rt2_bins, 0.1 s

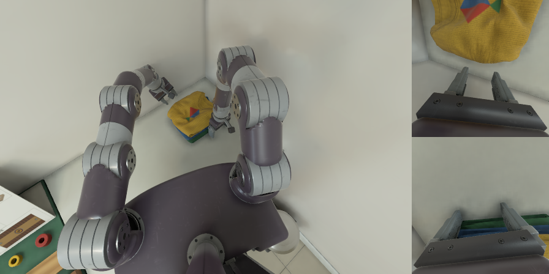R 392 -251 17, -1 0 -100, -34 94 0, 88. L 610 -73 99, 12 -30 -94, -28 90 -33, 54. Base. Camera 1 -24 871, 40 -16 -90, -37 -93 0

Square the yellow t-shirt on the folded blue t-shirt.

0 128 128 128 128 128 128 17 129 128 123 128 128 128 109 128 128 128
